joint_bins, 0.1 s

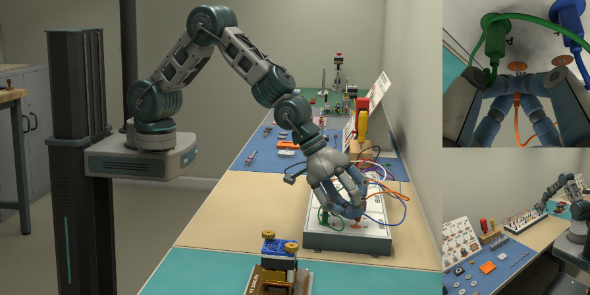R joints 65 -45 35 103 -3 6 -49, 654 -321 78, 57 -15 -81, 73 54 41, 7, tips 0 -8 155, 9 0 155, 0 18 155, -17 0 155. Torso joints 556. Base. Camera 618 -1551 525, -21 95 -24, 98 22 1

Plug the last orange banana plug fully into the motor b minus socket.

126 130 128 125 128 135 128 0 128 128 128 128 128 128 128 128 128 128 128 128 128 128 128 128
